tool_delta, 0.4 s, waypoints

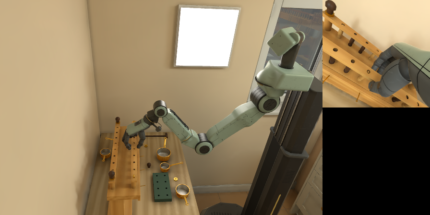R -104 834 994, -5 100 0, -99 -5 -10, 29, tips 18 33 148, 30 81 150, 8 81 150, -13 52 68. Base. Camera 1147, 3 51 86, 100 -5 0

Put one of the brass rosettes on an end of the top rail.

R500500494500500500511t501494501i500505500m500504500r500497511 B500500500
